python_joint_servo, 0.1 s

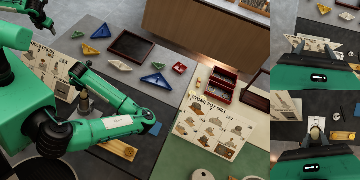R joints 69 21 -82 127 -122 98 70, 418 12 312, 26 13 -96, 50 -86 2, 36. L joints 118 80 -111 131 75 -84 -109, 485 402 425, 36 15 -92, 34 -94 -1, 72. Torso joints 793. Base. Camera -114 -615 1337, 56 33 -76, 66 -73 17
right.servo_j([1.209, 0.365, -1.428, 2.225, -2.126, 1.707, 1.226])
right.gripper.move(0.036)
left.servo_j([2.053, 1.393, -1.945, 2.281, 1.312, -1.469, -1.909])
left.gripper.move(0.072)
torso.move(0.793)
base.move(0.000, 0.000, 0.000)

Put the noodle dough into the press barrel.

right.servo_j([1.172, 0.376, -1.467, 2.214, -2.188, 1.672, 1.216])
right.gripper.move(0.035)
